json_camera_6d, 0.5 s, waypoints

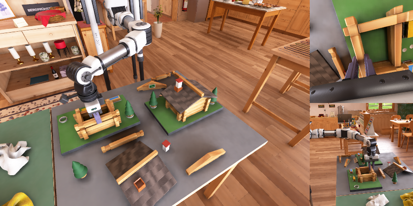R -244 68 644, 1 74 67, -49 -58 65, 17. Base. Camera 1372, 0 -74 -67
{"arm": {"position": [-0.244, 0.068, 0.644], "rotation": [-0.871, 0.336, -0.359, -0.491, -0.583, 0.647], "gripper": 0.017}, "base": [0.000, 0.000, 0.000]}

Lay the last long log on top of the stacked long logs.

{"arm": {"position": [-0.244, 0.071, 0.648], "rotation": [-0.871, 0.335, -0.359, -0.491, -0.583, 0.647], "gripper": 0.030}, "base": [0.000, 0.000, 0.000]}
